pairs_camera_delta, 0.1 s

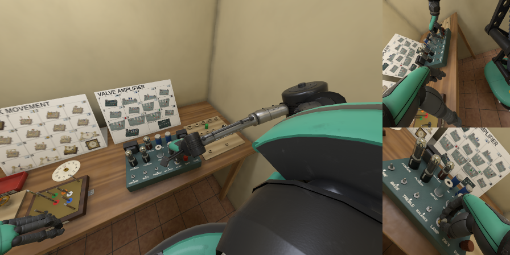R -66 146 586, -1 74 68, -61 -54 58, 3, tips 15 37 124, 23 54 125, 6 56 124, -10 43 56, -22 42 51. L -384 299 299, -1 73 68, -62 53 -58, 96, tips 15 12 123, 21 -106 124, 4 -106 125, -13 -107 122, -28 -104 102. Base. Head -37 42. Camera 589, 1 -73 -68

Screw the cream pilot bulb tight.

R: position x=+0 y=-1 z=+2 rotation rx=-0.3 ry=+20.6 rz=+19.0 grip=-3 thumb thumb_x=+0 thumb_y=+11 thumb_z=-4 index index_x=-2 index_y=-7 index_z=-2 middle middle_x=+0 middle_y=-6 middle_z=-3 ring ring_x=+0 ring_y=+0 ring_z=+0 little little_x=+1 little_y=-1 little_z=+0 | L: position x=+0 y=+0 z=+1 | base forward=+0 left=+0 turn_left=+0.0
